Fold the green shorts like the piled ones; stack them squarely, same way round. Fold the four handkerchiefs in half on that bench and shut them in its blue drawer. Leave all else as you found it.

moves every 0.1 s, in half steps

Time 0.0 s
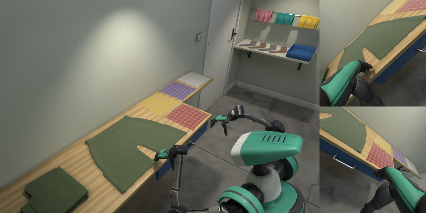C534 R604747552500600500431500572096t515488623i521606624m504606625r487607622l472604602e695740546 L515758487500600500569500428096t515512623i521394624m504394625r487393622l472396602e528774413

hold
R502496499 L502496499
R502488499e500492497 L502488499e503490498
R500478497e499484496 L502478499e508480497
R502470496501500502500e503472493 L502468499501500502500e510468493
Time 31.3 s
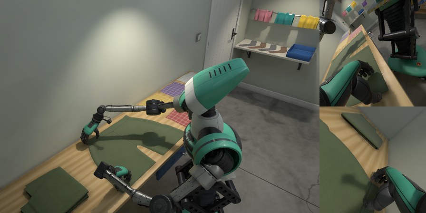C534 R394758535493600507433500426062t515508625i521585626m504586625r488586622l473588609e494706555 L456758451500600500441500420062t515491625i521415626m504415625r488414622l473412610e508714389

R500506500 L500506500
R500506500 L500506500
R500506500 L500506500
R500506500 L502506500
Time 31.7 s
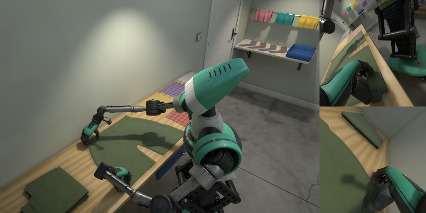C534 R394759535493600507433500426062t515508625i521585626m504586625r488586622l473588609e494706554 L456760451500600500441500420062t515491625i521415626m504415625r488414622l473412610e508714389

R500506500 L502506500
R500506502 L500506500
R500506502 L500506500
R500506500 L500506500
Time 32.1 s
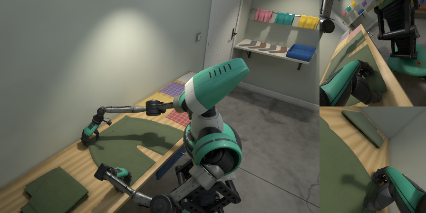C534 R393761535493600507433500426062t515508625i521585626m504586625r488586622l473588609e494706553 L456761451500600500441500420062t515491625i521415626m504415625r488414622l473412610e508715389

R500506500 L500506500
R500506500 L500506500
hold
L500506500
hold
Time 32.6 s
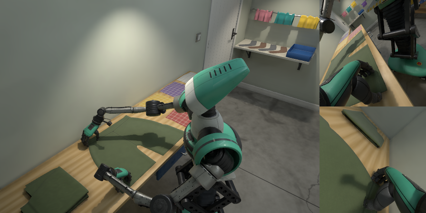C534 R394762535493600507433500426062t515508625i521585626m504586625r488586622l473588609e494706553 L456761451500600501440500420062t515491625i521415625m504415625r488414622l473412610e508715390

hold
R500502500
R498504500
R498508500
R498508502 Lm499499501
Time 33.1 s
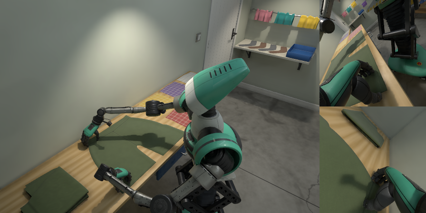C534 R393762535493600507432500426063t515507624i521585626m504586625r488586622l473588609e494706552 L456761451500600501440500420062t515491625i521415625m504415625r488414622l473412610e508715390

R500508502
Rt500501500
hold
Rt500501500
Li500499500
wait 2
Rt500505500i500495500m500495500r500495500l500494500 L500506502t500495500i500504500m500505500r500505500l500503500
R502508504 L502506502
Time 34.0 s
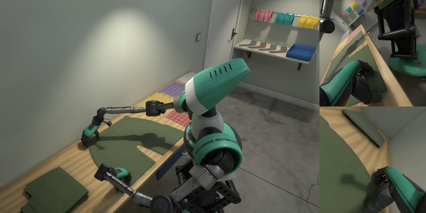C534 R393762535493600507432500426062t515508624i521585625m504584625r488585622l473586609e493706552 L456761451500600501440500420060t515491625i521416625m504416625r488415622l473413610e508715390

R502508506m500495500r500495500l499495500 L502506504i500505500m500505500r500505500l500503499
R503510508t500505500i500495500m500495500r500495500l499495500 L502506504t500496500i500505500m500505500r500505500l499503499
R502508506t500505500i500495500m500495500r500495500l500494500 L502508504t500496500i500505500m500505500r500505500l499504500
R504508506t500505500i500495500m500495500r500495500l500494500 L502508504i500505500m500505500r500505500l500505500
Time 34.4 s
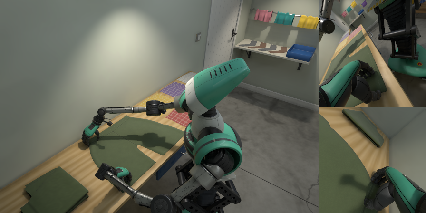C534 R394762536493600507432500426053t515511624i521581626m504578625r488579622l472579609e494707553 L457761452500600501440500420051t515486625i521420625m504420625r488421622l473418609e509715390

R505510508t500505500i500495500m500495500r500495500l500494500 L502506502t500496500i500505500m500505500r500505500l500506500
R505510508500500500500t500505500i500495500m500495500r500495500l500494500 L502506502t500496500i500505500m500505500r500505500
R503510508t500505500i500495500m500495500r500495500l500495500 L502508502t500496500i500505500m500505500r500505500l500505500
R502508506t500505500i500494500m500495500r500495500l500495500 L502508504t500496500i500505500m500505500r500505500l500506500
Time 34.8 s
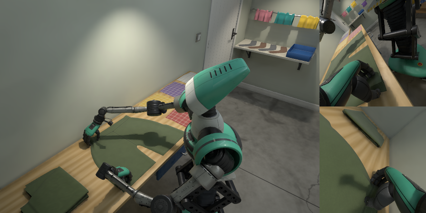C534 R395762537492599507432500426043t516516624i521575626m504572626r488572622l472571609e495707555 L458761453500600501440500420041t515481625i521425625m504425625r488428622l472425609e509716390

R505508508i500494500m500495500r500495500l500495500 L502508504t500495500i500505500m500505500r500505500
Rt499505500i500494500m500495500r500495500l500495500 L502508502t500495500i500505500m500505500r500505500l500505500
R502510506t499505500i500494500m500494500r500495500l500495500 L502508502t500495500i500505500m500505500r500505500l500505500
R504510506i500493500m500494500r500495500l500495500 L502508502t500495500i500505500m500505500r500505500l500505500
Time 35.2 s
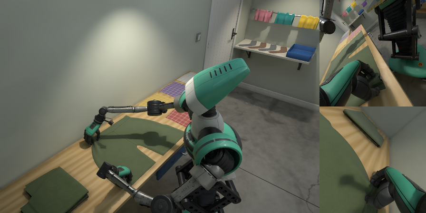C534 R395762537492599507432500426034t516519624i521570626m504567626r488567622l472565609e496708555 L458761454500600501440500420032t515477625i521429625m504430625r488434622l472431609e509716390

R505510508t499505500i500493500m500494500r500494500l500495500 L502508502t500494500i501505500m500505500r500505500l500505500
R505510508t499505500i500493499m500494499r500494500l500495500 L502508502t500494500i501505500m501505500r500505500l500505500
R503510508t500505500i500492499m500494499r500494500l500495500 L502508502t500494500i500505500m501505500r500505500l500505500
R503508508t499506500i500493500m500495500r500494500l501495500 L502508502t500494500i500505500m500505500r500505500l500505500
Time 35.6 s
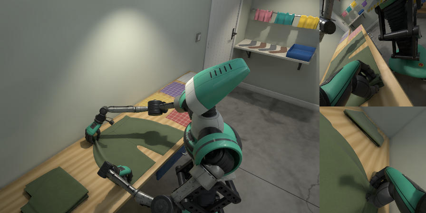C534 R396762538493599507432500426020t516525624i521561625m504558625r488559622l472558609e497708557 L459761455499600501441500420020t515470625i521435625m504435625r488441622l472438609e509716390

R503508508t499505500i500495500m500495500r500494500l501495500 L502508502t500494500i500505500m500505500r500505500l500505500
R502508506t499505500i500494500m500495500r500494500l500495500 L502508502t500493499i500506500m500505500r500505500l500505500
R502510506t499506500i500493500m500495500r500494499l500495500 L502508502t500493499i500506500m500505500r500505500l500505500
R502508506t499506500i500493500m500495500r500494499l500496500 L502508502t500493500i500506500m500506500r500506500l501505500
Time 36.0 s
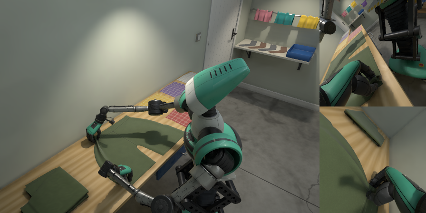C534 R397762539493599507432500426009t516530625i521555626m504552625r488552622l472552609e497708558 L460761456499600501440500420008t515464625i521440626m504440626r488447622l472444609e509717390

R502510506t499506500i500492498m500495500r500495500 L502508502t500495500i500507500m500506500r500506500l501505500
Rt499507500i500493498m500495500 L500508500t500493499i500508499m500506499l500505500
R500510504t499509498i500493498m500497499 Lt500496499i500509499m500507499l500504500
R500510504t501526491i498485494m500493496 Li500504499m500507499
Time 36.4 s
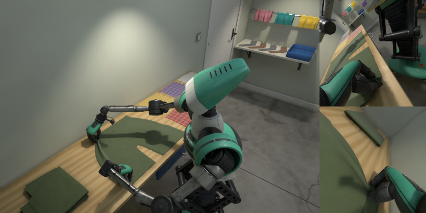C534 R397762539492599507432500426004t516532626i521552626m504549627r488547622l472549609e498709558 L460761456499600501440500420004t515463626i521444627m504445626r487451623l472450609e509717390

Rt504540481i497477489m501488493 L498508496m500507499r500502499
Rt505543477i497474487m502486492 L498506496t501487496i500508497m500504498
R498508504m502486492 Lt503471489i499516494m501507496
Lt505459479i498524489m501511493
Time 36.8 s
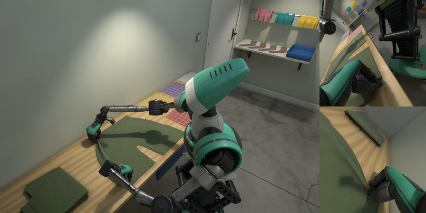C534 R397762540493599507432500426001t516534625i521550626m503549626r488547622l472549609e498709558 L460761456499600500440500420001t515463626i521446626m503447626r487452622l472451609e509717390

Rt505542477 Lt506456475i497526488m501512493
R500508502 Lm502512493
Lt506457476
hold
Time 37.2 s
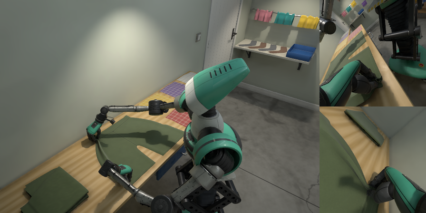C534 R397762540492599507432500426001t516534625i522550626m504550626r488547622l472549609e498709558 L460761456499600500441500420000t516461625i522446627m505447626r487453622l472451609e509717390

Lm500513493
hold
hold
Li497527487
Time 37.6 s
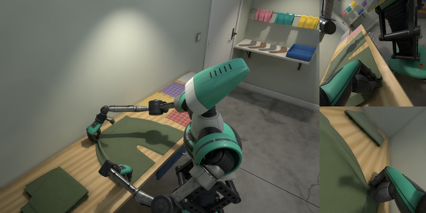C534 R397762540492599507432500426001t516534625i522550626m504550626r488547622l472549609e498709558 L460761456499600500440500420000t516460625i521446627m501448625r487453622l472451609e509717390

hold
R500504502 L500500500i497527487
R502500502 L500492500t505458476
R502494504 L500480502
R504484506 L502468504
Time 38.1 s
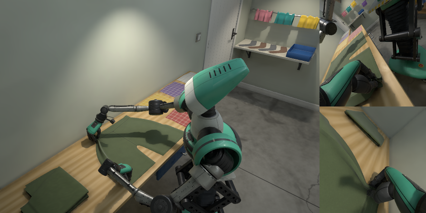C534 R398761540493600507432500426001t516534625i522550626m504550627r488547622l472549609e498709559 L460758456500600500440500420000t516459625i521445627m501448625r487453622l472451609e509716390

R504476506 L505458508
R506474504 L507452510500498498500
R504474506 L509450513
R504476506 L509452515
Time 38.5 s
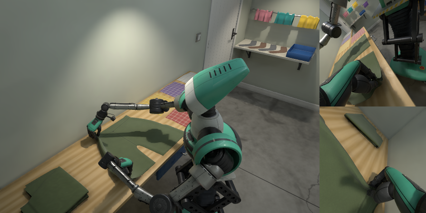C534 R399756541493599507432500426001t516534625i522550626m504550627r488547622l472549609e499708561 L462749459500600500441500419000t516459625i521445627m501449625r487453622l472451609e508714390

R506476506 L511454517
R509476507 L513454519
R509478509 L516454523
R507478510 L516454525
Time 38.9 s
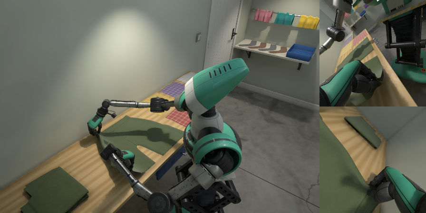C534 R400752543492599507432500426001t516534625i522550626m504550627r488547622l472549609e501707564 L464740462500600500441500419000t516459625i521445627m501449625r487453622l472451609e506712391

R509480509 L518456525
R509480509 L518458527
R509482509 L520460529
R509482509 L522462529
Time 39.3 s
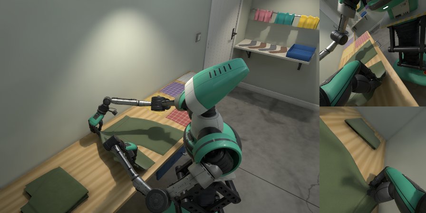C534 R402747545492599507432500426001t516534625i522550626m504550627r488547622l472549609e502707566 L468731468500600500441500419000t516459625i521445627m501449625r487453622l472451609e504710393

R509484511 L522466529
R511484511 L522468531
R511484511 L522468531
R511484513 L524470532
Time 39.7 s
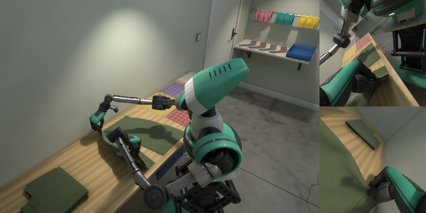C534 R404744547492599507432500426001t516534625i522550626m504550627r488547622l472549609e504706569 L473724475500600500441500419000t516459625i521445627m501449625r487453622l472451609e502709397

R511486513 L526472534
R511486513 L526472534e489488517
R511486513 L527474536e487480511
R513486515 L529474538e484472507
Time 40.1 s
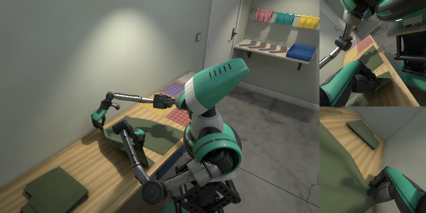C534 R406741550492599507432500426001t516534625i522550626m504550627r488547622l472549609e505705572 L478719481500600499441500419000t516459625i521445627m501449625r487453622l472451609e500706400

R513490513 L529478536e484470505
R511490513 L524482532e486468503
R509492509 L520488525e490478503
R506494506 L515490517
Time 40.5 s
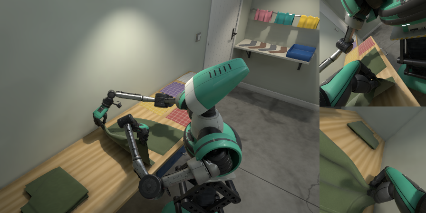C534 R408739552492599507433500426001t516534625i522550626m504550627r488547622l472549609e507705574 L483715488500600499441500419000t516459625i521445627m501449625r487453622l472451609e497700401

R504498504 L509494509
hold
hold
hold
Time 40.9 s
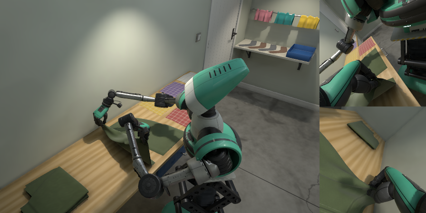C534 R408739553493600507432500426001t516534625i522550626m504550627r488547622l472549609e508705574 L484715489500600500441500419000t516459625i521445627m501449625r487453622l472451609e496700402

hold
hold
hold
hold
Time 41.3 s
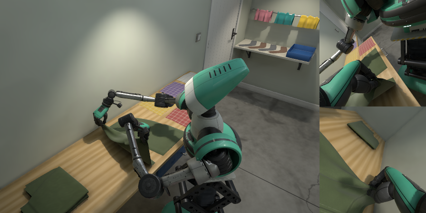C534 R408739553493600507432500426001t516534625i522550626m504550627r488547622l472549609e508705574 L484715489500600500441500419000t516459625i521445627m501449625r487453622l472451609e496700402

hold
hold
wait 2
B499499500
B496496501
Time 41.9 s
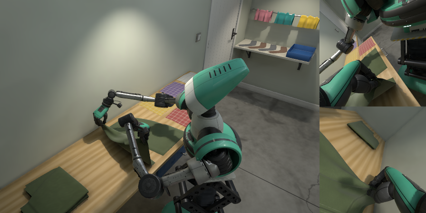C534 R408739553493600507432500426001t516534625i522550626m504550627r488547622l472549609e508705574 L484715489500600500441500419000t516459625i521445627m501449625r487453622l472451609e496700402

B490490503
B483484505
B477478506
B472474506
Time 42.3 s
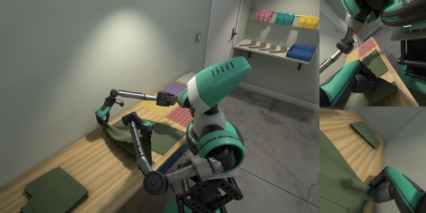C534 R412740556493600507433500426001t516534625i522550626m504550627r488547622l472549609e512705580 L487715493501600500442500419000t516459625i521445627m501449625r487453622l472451609e503700408

B468470508
B466468509
B464466509
B463465509
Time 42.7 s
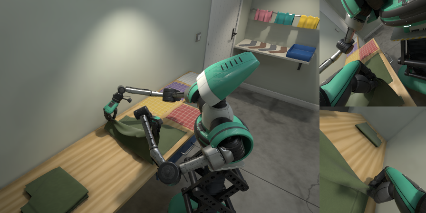C534 R424739568492599507435500424001t516534625i522550626m504550627r488547622l472549609e522705593 L501715507500600500444500417000t516459625i521445627m501449625r487453622l472451609e517700420

B464465509
B466467509
B469471508
B473475507
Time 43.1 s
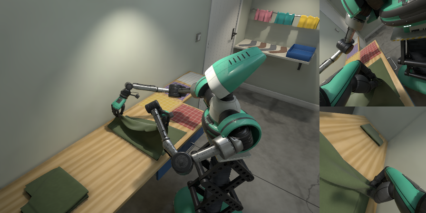C534 R435739580492600506437500422001t516534625i522550626m504550627r488547622l472549609e532705607 L514715521500600499446500416000t516459625i521445627m501449625r487453622l472451609e531700434

B478479505
B484484504
B490491503
hold
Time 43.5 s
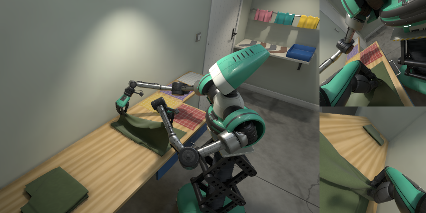C534 R440739585492599506438500421001t516534625i522550626m504550627r488547622l472549609e537705614 L520715528500600499447500415000t516459625i521445627m501449625r487453622l472451609e538700441

hold
hold
hold
hold
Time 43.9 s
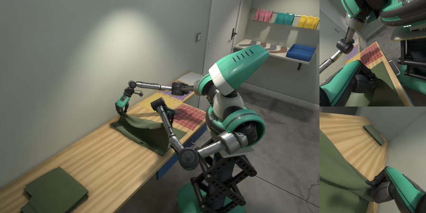C534 R440739584492599506438500421001t516534625i522550626m504550627r488547622l472549609e537705614 L519715527501600500447500415000t516459625i521445627m501449625r487453622l472451609e539700441

hold
hold
hold
R500500500498500502500 L502502502
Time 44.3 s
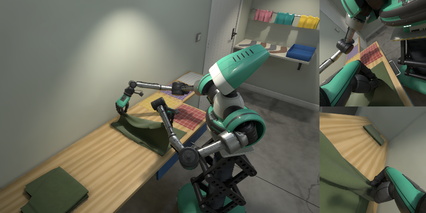C534 R440739585492599506438500421001t516534625i522550626m504550627r488547622l472549609e537705614 L520715527500600500447500415000t516459625i521445627m501449625r487453622l472451609e539700441

R500502504 L506506510498500502500
R500506506496500504500 L512512518494502504500
R500508508492502506500 L516516522492502506500
R502508508490502506500 L518520526492502508500
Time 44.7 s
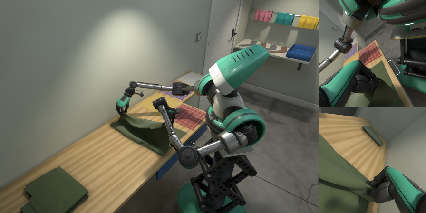C534 R439741585489599503438495422001t516535625i522550626m504550627r488547622l472549609e539706615 L521717530498600496446496416000t516459625i521445627m501449625r487453622l472451609e538700443

R502508510490502508500 L518524528492502508500
R500510508490502508500 L520526530492502508500
R500512510490502508500 L520526528492502508500
R500512510488500508500 L520526528490502508500
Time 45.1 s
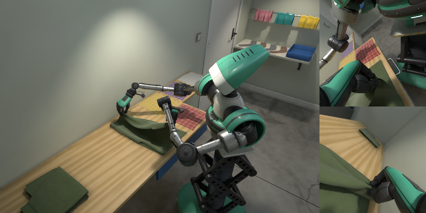C534 R439743587484599496437487423001t516535625i522550626m504550627r488547622l472549609e542708616 L525723536493599490446488417000t516459625i521445627m501449625r487453622l472451609e537700448

R500512510488500508500 L520526528490502508500
R502512510490502508500 L518526528492502508500
R502512510490502508500 L518526526492502508500
R502510510490502508500 L518528526490502508500
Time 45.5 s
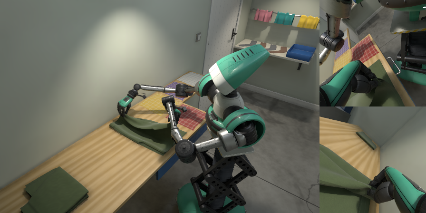C534 R439745589479597489438478425000t516535625i522550626m504550627r488547622l472549609e545711617 L528728540488598484446480419000t516459625i521445627m501449625r487453622l472451609e536700453

R502512508488502508500 L520528526490502508500
R502514510488502510500 L518530528490502508500e494484526
R502514510488500510500 L518530528490502508500e490470526
R502512508488500510500 L518530526490500508500e488462528
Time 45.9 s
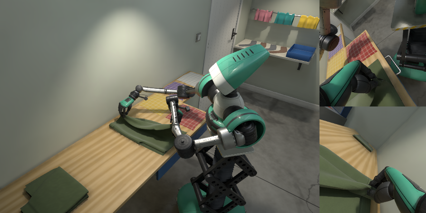C534 R439748591472594480439467428000t516535625i522550626m504550627r488547622l472549609e548714617 L532735547481595476446470422000t516459625i521445627m501449625r487453622l472451609e535697460

R502512508488500510500 L518530524490502508500e490466530
R502514508488500510500 L518530524488502508500e496478536
R502514508488500510500 L518532524488502508500e502492540
R504514508488500510500 L516532522490502508500
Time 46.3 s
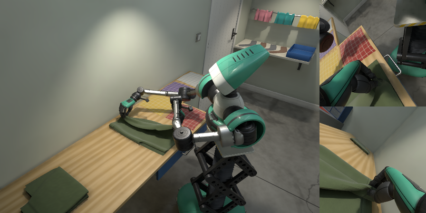C534 R439751592466590472442456432000t516535625i522550626m504550627r488547622l472549609e550718616 L535741551476592468447460425000t516459625i521445627m501449625r487453622l472451609e534692467

R504514510488500510500 L518534522490502508500e508512538
R504514508490500508500 L518534522492502508500e510516538
R502516506492500506500 L518534520492502506500e512516534
R502514506 L516534518496500504500e514524526
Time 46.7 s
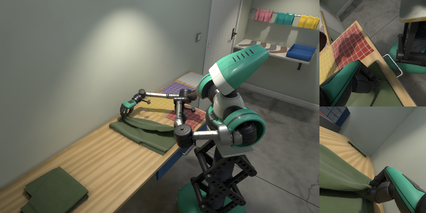C534 R440754594460585466444448435000t516535625i522550626m504550627r488547622l472549609e552721614 L538749556471588462448452429000t516459625i521445627m501449625r487453622l472451609e536695475

R504514506 L514534516e516536520
R502512506 L512532514e516534514
R502512504 L512526512e514528512
R502508502 L510520510e512522510
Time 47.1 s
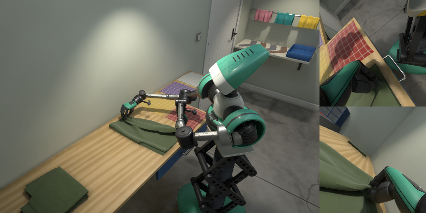C534 R440756595460585465445447435000t516535625i522550626m504550627r488547622l472549609e552721613 L541755559470588462449452429000t516459625i521445627m501449625r487453622l472451609e539701478

R502508502 L506516506
hold
L502502500
hold
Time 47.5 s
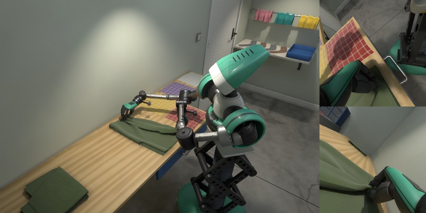C534 R441757595460585465445448435000t516535625i522550626m504550627r488547622l472549609e552721613 L541757560470588462449452429000t516459625i521445627m501449625r487453622l472451609e540703479

hold
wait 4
R500498502506500496500t504541478 L502498502504500496500
R502498504510500492500t503531486i498485493m501494495r499506501l498506501 L502498504508500492500t502471485i498518492m503504497r499494501l498494501
R502496504512500492500t500506497i499507500m500512500r499517501l497518502 L502496502510500492500t500499497i499497499m502489500r499483502l497481502
